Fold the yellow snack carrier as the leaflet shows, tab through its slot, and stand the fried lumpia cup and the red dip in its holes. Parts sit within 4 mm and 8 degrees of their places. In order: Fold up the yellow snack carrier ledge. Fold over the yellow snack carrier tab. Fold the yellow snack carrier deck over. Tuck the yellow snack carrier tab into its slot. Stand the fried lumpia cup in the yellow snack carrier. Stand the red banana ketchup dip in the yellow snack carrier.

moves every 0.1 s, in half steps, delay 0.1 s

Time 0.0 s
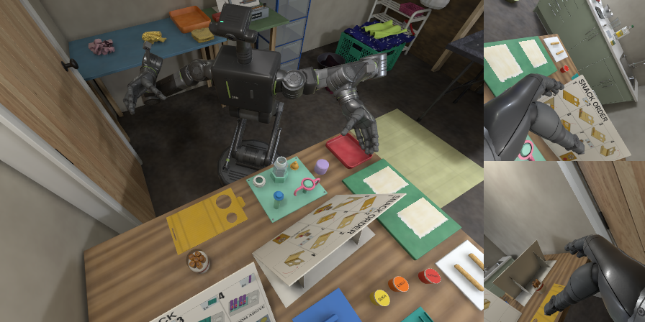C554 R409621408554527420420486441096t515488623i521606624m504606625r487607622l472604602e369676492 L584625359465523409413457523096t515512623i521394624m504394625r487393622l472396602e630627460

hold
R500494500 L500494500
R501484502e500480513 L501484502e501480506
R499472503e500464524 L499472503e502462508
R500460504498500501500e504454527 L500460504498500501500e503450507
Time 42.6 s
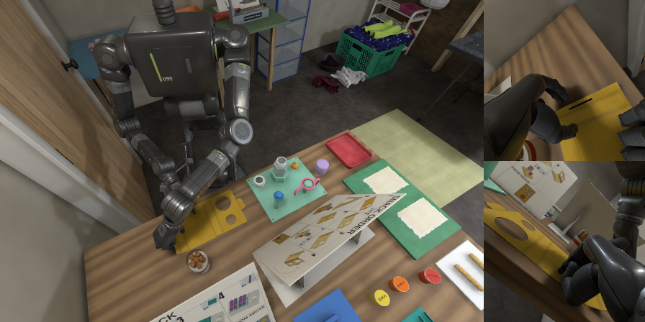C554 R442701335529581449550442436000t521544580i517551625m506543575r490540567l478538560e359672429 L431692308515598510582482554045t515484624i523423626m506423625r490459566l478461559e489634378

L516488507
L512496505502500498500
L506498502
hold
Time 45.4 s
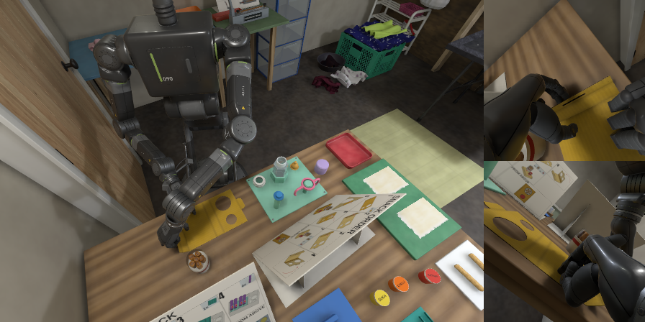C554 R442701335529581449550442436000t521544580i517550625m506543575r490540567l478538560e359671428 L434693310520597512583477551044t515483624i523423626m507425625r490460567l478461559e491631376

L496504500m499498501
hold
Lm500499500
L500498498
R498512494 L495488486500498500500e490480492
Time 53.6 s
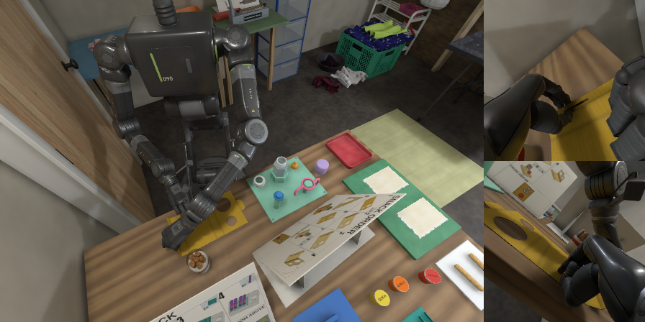C554 R442701333529581449550442436000t521544580i517551626m506543575r490540567l478538560e360671427 L431698306485598491585517550002t516460622i524443625m506442625r490459558l479459552e502640383

Ri500501500 L502516500t499505502m500499500r500500503
L504516500r500500503l501501502
Lt498506502i499502499m500501500l501500502
Lr500501502
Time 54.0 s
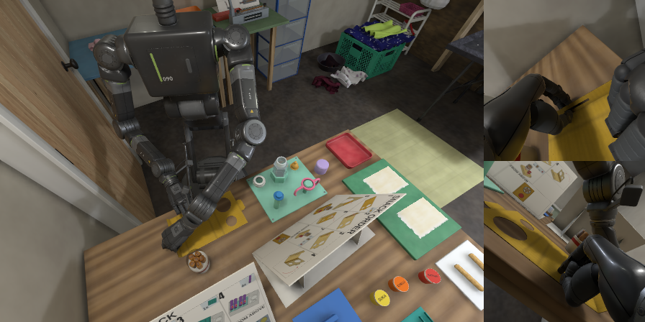C554 R442701333529581449550442436000t521544580i517551625m506543575r490540567l478538560e360671427 L431699305485598491585517550003t517460622i524442626m506440625r490459562l478461556e501641383

Ll500500501
Ri500500499 Ll500500501
Lr500500501
L508508504498500502500
L512508505496500506500e520506509
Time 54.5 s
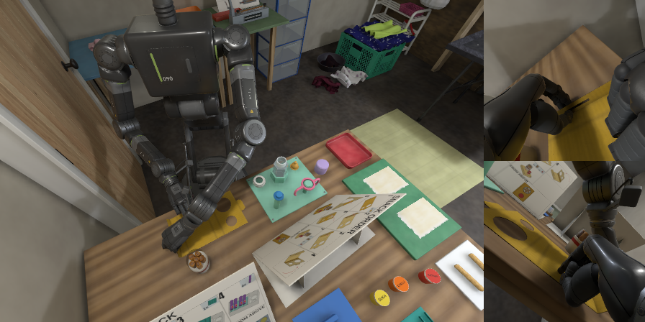C554 R442701333529581449550442436000t521544580i517551625m506543575r490540567l478538560e360671427 L431699305485598491585518550004t517460622i524442626m506440625r490460564l479460558e501641383

L516506507496500506500l500500501e525510513
L520506509496500506500e523514515
L518510509496500508500e521516517
L518510507496500506500e517514515
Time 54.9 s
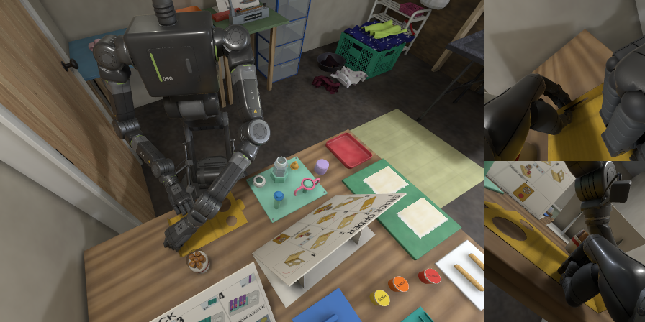C554 R442701333530581449550442436000t521544580i517551625m506543575r490540567l478538560e360671427 L432699306479597487583524550005t516460622i524440626m507439626r490460564l478460558e505643385

L514512507498500504500
hold
L508510504
hold
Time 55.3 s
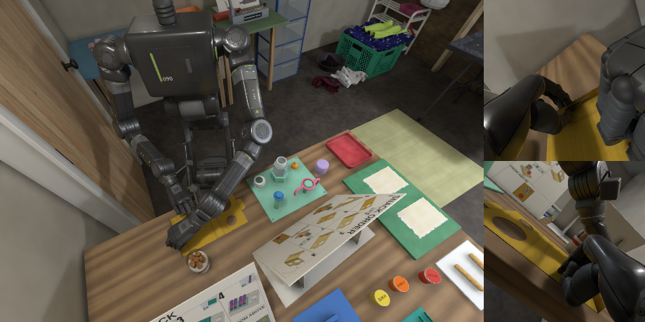C554 R442701333530581449550442436000t521544580i517551625m506543575r490540567l478538560e360671427 L433699307476596485582528549005t516460622i524440626m507439626r490460564l478460559e507644387

hold
L510508506
L512508507502498498500
L514508507502498496500
L514508507504500496500
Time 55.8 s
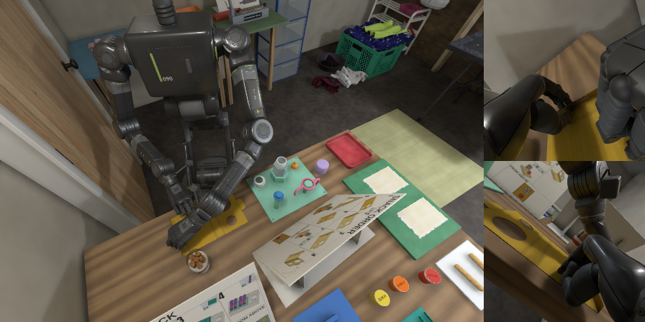C554 R442701333530581449550442436000t521544580i517551625m506543575r490540567l478538560e360671427 L434699307476596485582528550006t515460622i524440626m507439626r490460564l478460559e508645387

hold
hold
hold
L500508500504500494500t500507502i500502500m500501500
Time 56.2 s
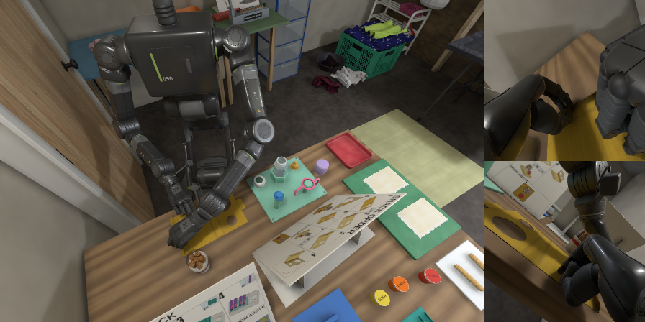C554 R442701333530581449550442436000t521544580i517551625m506543575r490540567l478538560e360671427 L435699308477596486582527550006t515461623i524440626m507438626r490460564l478460559e509644388

L494506496506500490500t500513502i500495500m500494500r500500501
L488502495509500486500t499520502i500487500m500487500r500500502l501500501
L486498495513500481500t500520501i500485499m500486499
L488490493515500477500t500519501i499489499
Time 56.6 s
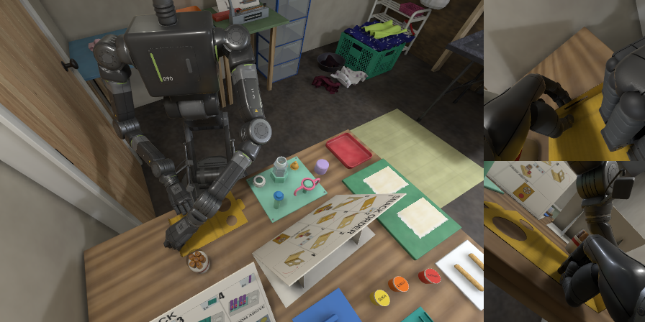C554 R442701333529581449550442436000t521544580i517551625m506543575r490540567l478538560e360671427 L433698307484598490584519551025t515471624i524431626m507429626r490460566l479461559e506642385

L492482492515500475500t500514500
L494474492515500475500t500505500
L498472496515500475500t500499500
L502474498515500475500t500497500
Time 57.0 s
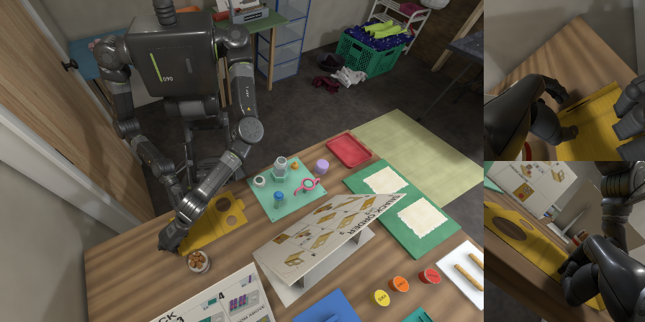C554 R442701333529581449550442436000t521544580i517550625m506543575r490540567l478538560e360671427 L432695306501600501585498552048t515487624i523423625m507423625r490460566l479461560e498634378

L504476500513500477500
L506482502511500481500
L506486502507500488500
Ri499501500 L508490504506500492500
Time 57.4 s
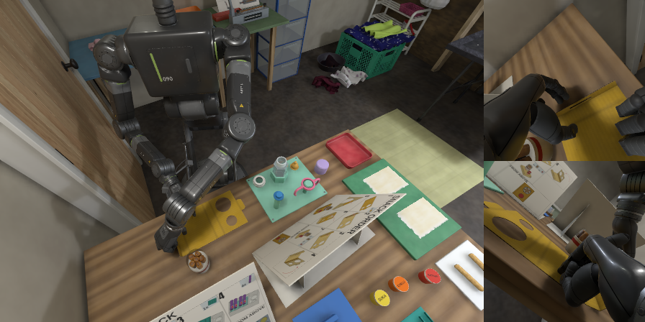C554 R442701333530581449550442436000t521544580i517550625m506543575r490540567l478538560e360671427 L434691306516598510584481551045t515484624i523423625m507423625r490460566l479461560e491627374

L506496504504500494500
L504498502
hold
hold
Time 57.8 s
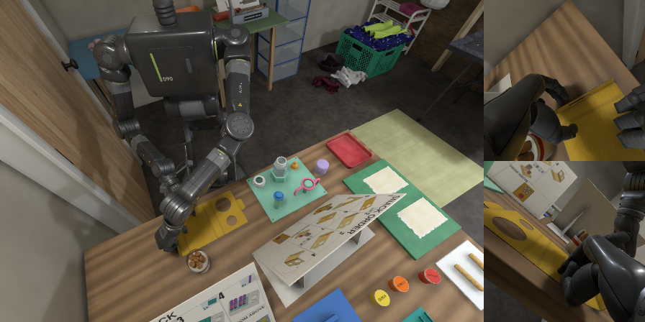C554 R442701333530581449550442436000t521544580i517550625m506543575r490540567l478538560e360671427 L435690307520597512583477551045t515484624i523423625m507423625r490460566l479461560e490625374

hold
L502506500
L504512502500502502500
L508512504
L512508505
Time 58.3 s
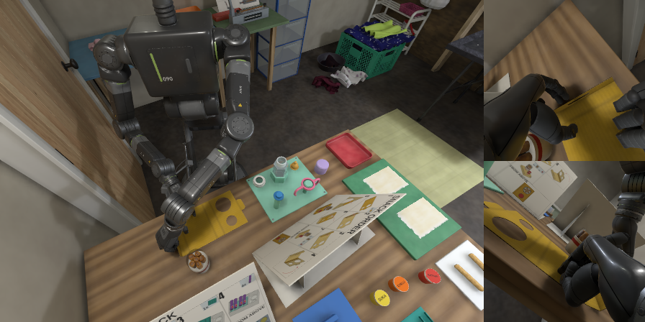C554 R442701333530581449550442436000t521544580i517550625m506543575r490540567l478538560e360671427 L435691307519597512583478550045t515484624i523423625m507423625r490460566l479461560e490626374

L514506507
L516506509
L519508511
L519512511
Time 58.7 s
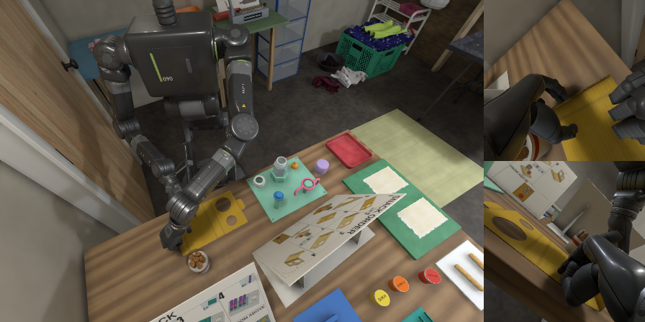C554 R442701333530581449550442436000t521544580i517550625m506543575r490540567l478538560e360671427 L438692309519598511584478550046t515484624i523423625m507422625r490460566l479461560e494627375

L516516507m500502500
L512518505
L508518504
L504518502m499502500
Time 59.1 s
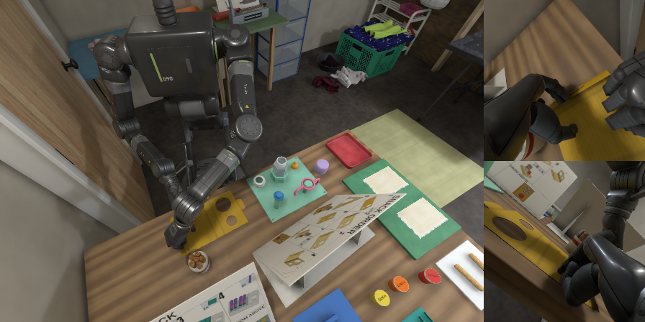C554 R442701333530581449550442436000t521544580i517551625m506543575r490540567l478538560e360671427 L440695310519598511584478550046t515484624i523423625m507422625r490460566l479461560e497629376

L500516500
L500512498
hold
L502504500i501499501m500500501
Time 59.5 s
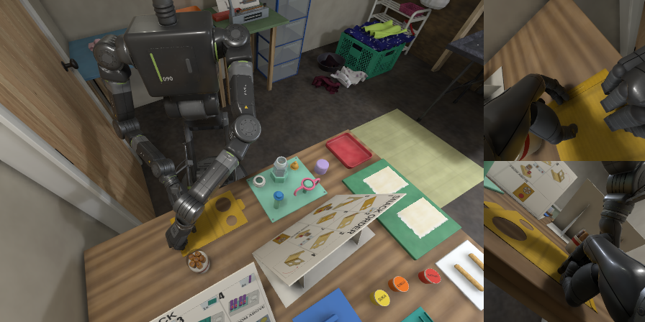C554 R442701333529581449550442436000t521544580i517551625m506543575r490540567l478538560e360671427 L440697310519598511584478550044t515484624i523424625m506425625r490460566l479461560e496630376

Lm501499501
hold
L500502500i500498500
L494490498i500498500
L488476493m500498500e492480490
L480472491
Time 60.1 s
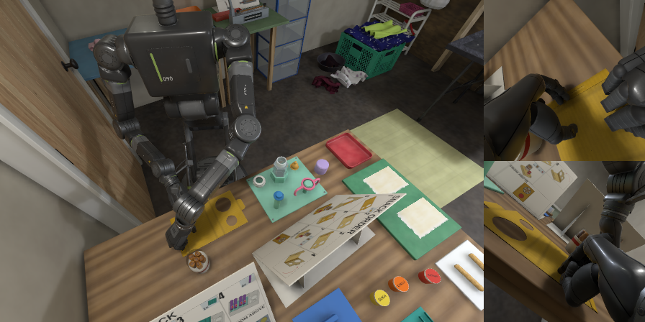C554 R442701333529581449550442436000t521544580i517551625m506543575r490540567l478538560e360671427 L440697310519598512583478550045t515484624i524423626m506425625r490460566l479461560e496630376

L476482491
L476502495i500501500
L480512497
L490514500
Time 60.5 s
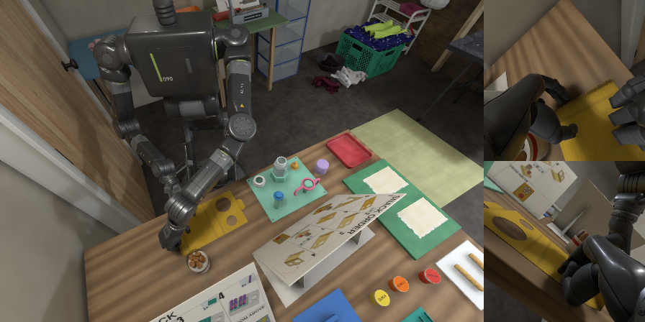C554 R442701333529581449550442436000t521544580i517551625m506543575r490540567l478538560e360671427 L435694308519597512584478550046t515484624i524423626m506423625r490460566l479461560e491627374

hold
L502500500
hold
L502500500
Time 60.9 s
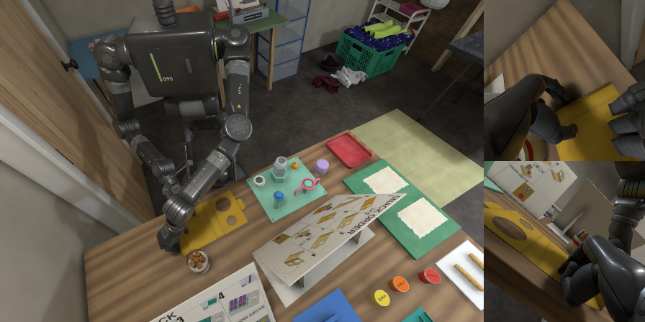C554 R442701333530581449550442436000t521544580i517551625m506543575r490540567l478538560e360671427 L434695308519597512584478550045t515484624i524423626m506423625r490460566l479461560e489627375

R498514498 L504508500500498500500
R498514494 L508516500
L510512502
L508504504
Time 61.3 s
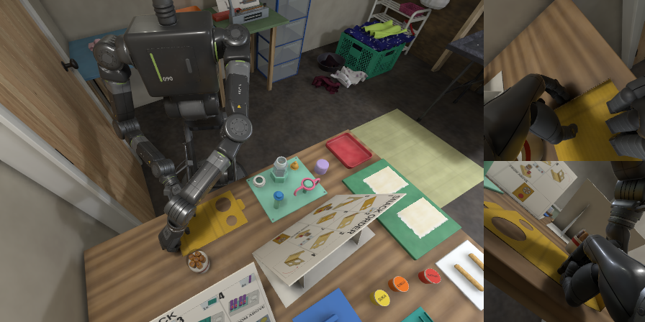C554 R443701333530581449550442436000t521544580i517549625m506543575r490540567l478538560e360671426 L435698308519597512583477551045t515484624i524423626m506423625r490460566l479461560e489628375

L508494504
Ri499503500 L510488504
L512484505m500501500
Ri499503500 L514486505
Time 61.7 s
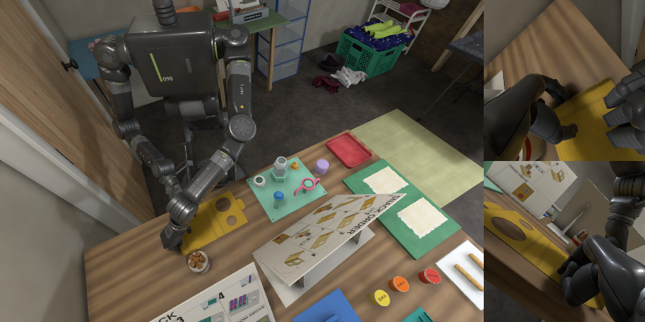C554 R443701333530581449550442436000t521544580i517549625m506543575r490540567l478538560e360671426 L436696309519598512583478551046t515484624i524423626m506422625r490460566l479461560e492629375

Ri499504500 L516488507m500502500
L518492509
L520498509m500503499
L520504509
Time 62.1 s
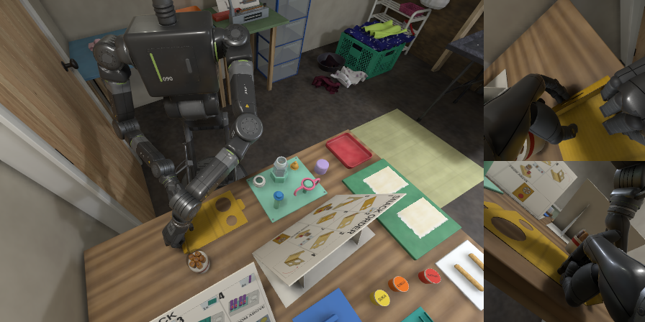C554 R443701333530581449550442436000t521544580i517550625m506543575r490540567l478538560e360671426 L439693311519598511583478551047t515484624i524422626m507421626r490460566l479461560e498629375

Ri499504501 L525508513m500504499
L529508515i499502499
L527506513
Ri499505501 L523506511m499503500
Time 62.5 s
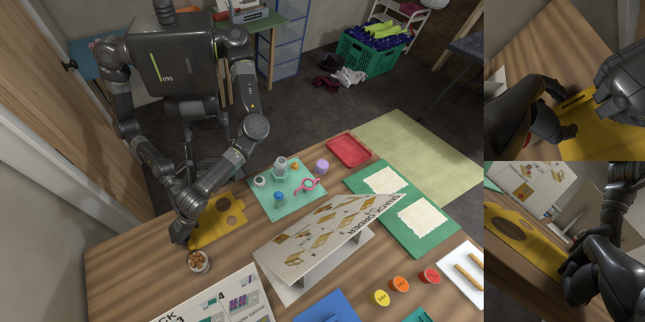C554 R443701333530581449550442436000t521544580i517550625m506543575r490540567l478538560e360671426 L444694313519598511583478551045t515484624i523423625m507423625r490460566l479461560e503630377

L516506507i500501500
L506504502i500500501
L490496492i501499501m500504500
R496514496 L475486485
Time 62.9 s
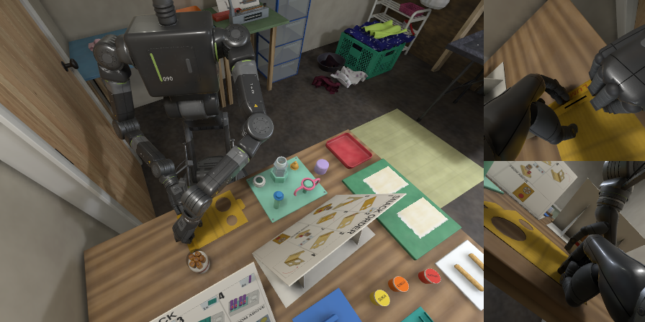C554 R443701333530581449550442436000t521544580i517551625m506543575r490540567l478538560e360671426 L446695314519598512583478551045t515484624i523424625m506423625r490460566l479461560e507631378

L467478481
L473474481498498500500
L499460482496490502500m500499500
L534454489492482506500m500498500e556484504
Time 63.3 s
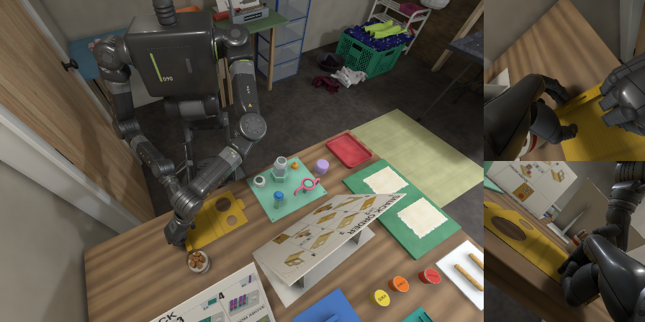C554 R442701333530581449550442436000t521544580i517551625m506543575r490540567l478538560e360671426 L441691311519598512583478551044t515484624i524423626m506426625r490460566l479461560e501628376

L570462507488474511500m500498500
Ri499503500 L593480530487470515500
L600498548487468515500
L597508556487466515500
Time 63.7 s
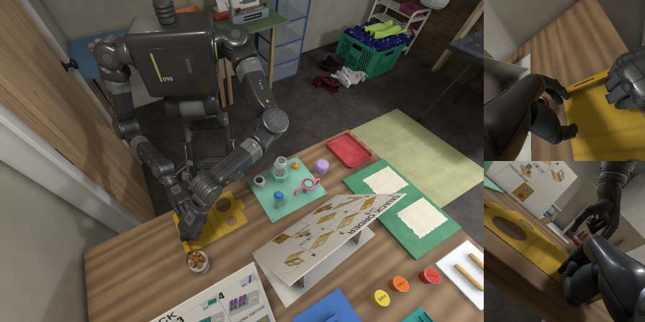C554 R442701333530581449550442436000t521544580i517551625m506543575r490540567l478538560e359671426 L455684314509599505572490569045t515484624i524423626m506424625r490460566l479461560e519628380

L591516564489466513500
Ri499503500 L585518568489468513500
L577520575488474511500
L571522575492480508500
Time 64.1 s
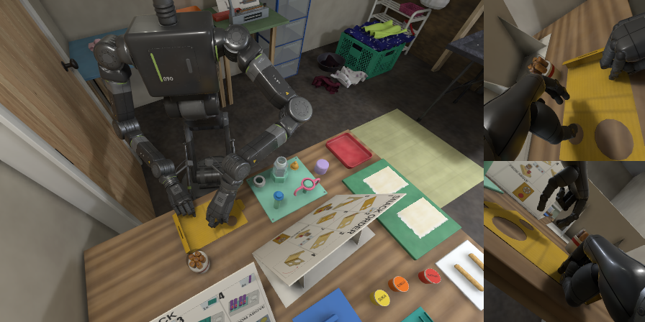C554 R442701333529581449550442436000t521544580i517551625m506543575r490540567l478538560e359671426 L474687327499600497554503584045t515484624i524423626m506424625r490460566l479461560e542633399

L553518560496488504500
Ri499502500 L532512541
L511506520
L502502504
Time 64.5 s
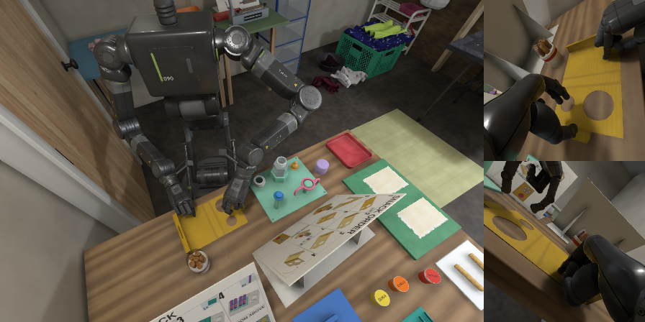C554 R442701333529581449550442436000t521544580i517551625m506543575r490540567l478538560e359671426 L484690339497600493548508588045t515484624i524423626m506424625r490460566l479461560e554633415

hold
hold
hold
hold
L496500496
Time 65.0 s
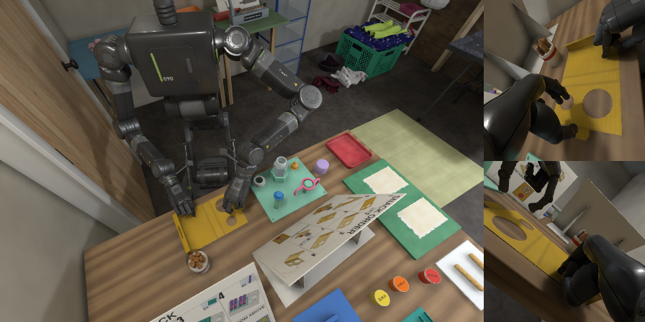C554 R443701333529581449550442436000t521544580i517551625m506543575r490540567l478538560e360671426 L484690339497600493548507588045t515484624i524423626m506424625r490460566l479461560e554633415

hold
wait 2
Li499498500
Ri500502500 Lt500506501i498491501m500510495
Lt500517502i495481501m499523480
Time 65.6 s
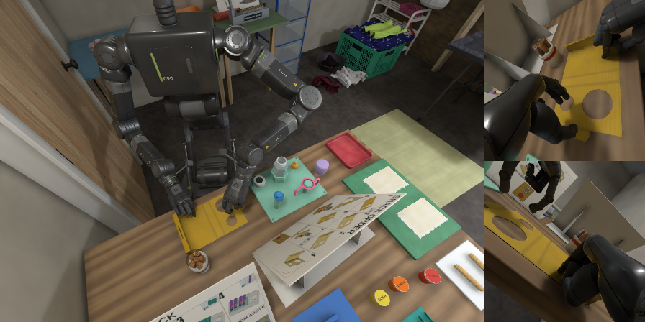C554 R442701333529581449550442436000t521544580i517551625m506543575r490540567l478538560e360671426 L483690339497600494548507588045t515484624i524423626m506424625r490460566l479461560e554633415

Lt500524500i494478499m500529462
Lt500521497i494482496m501520460
Li496491497m501508473
Ri499501500 Lm500501489
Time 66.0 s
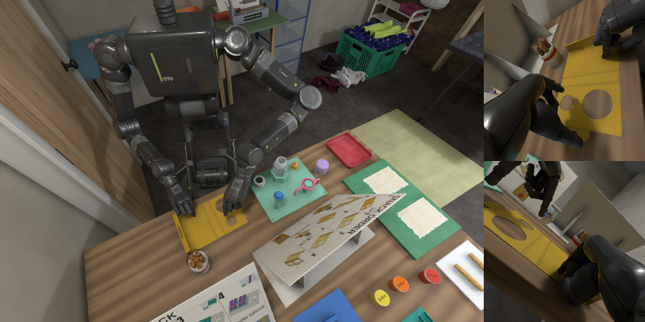C554 R442701333529581449550442436000t521544580i517551625m506543575r490540567l478538560e360671426 L483690339497600494548507588066t515507624i517398625m506455587r490460566l479461560e554633415

Lm500500496
Lm500500498
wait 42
Ri500501500
Lt500495501i500501500
R496502498 L500502502500504500500t500488502i500507501
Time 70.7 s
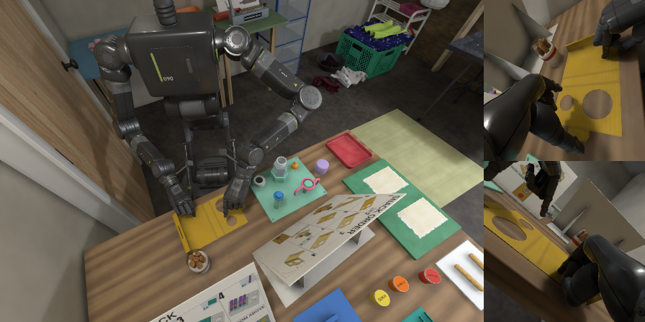C554 R443701333529581449550442436000t521544580i517550625m506543575r490540567l478538560e360671426 L483690339497600494548507588071t515512623i515396624m506456574r490460566l479461560e554633415

R496486498 L502504506500508500500t500485501i500511501
R505482484502498502500 L504506510500512500500t500486496i500508500
R516486465500496500500 L503506512500516502500t500489490i500505498
R514498465500496500500i500502501 L505508514500516502500t501490485i500507490
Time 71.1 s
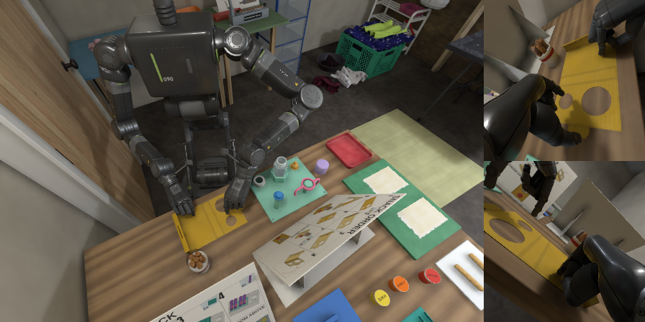C554 R442700332529582450550443435000t521544580i517548625m506543575r490540567l478538560e359670424 L484691339497600494551507586051t515499624i515408627m506456574r490460566l479461560e555632416

R507508486 L507506514498516500500t500495490i500510484e512480503
R500512498i500501500 L505508514498516500500t500497496i500507490
R498512502i500499500 L503508514500518500500t499499497i500500496
R496508502i500498499 L503510514500518500500t499499498i500501497
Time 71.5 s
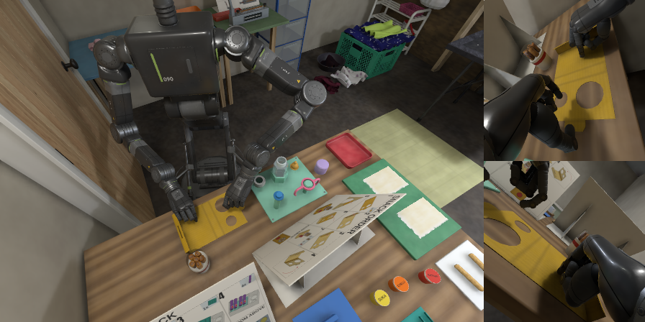C554 R445700327530582451552443436000t521544580i517549625m506543575r490540567l478538560e360670419 L485693342495600493562508578033t515487610i515420612m506456574r490460566l479461560e557628417

R496506506 L503510512500516502500t500500498
R491506518i500498499 L502514510500516502500
R486506535i501495498 L502514508500516500500i500500499
R487504529i501493498 L502512506498516500500
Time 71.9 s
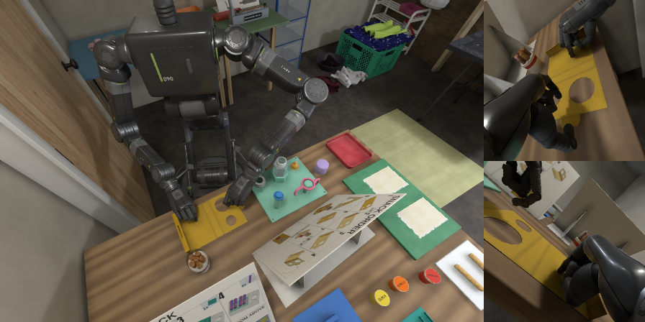C554 R445701328530582450552442437000t521544580i517552625m506543575r490540567l478538560e360670421 L486696345493600494571509570032t515486608i515421610m506456574r490460566l479461560e558626417

R494504510i501495499 L502514506498514500500
Ri501494498 L500516504500508500500
Ri501494498 L498516502
R498506500 L498512502
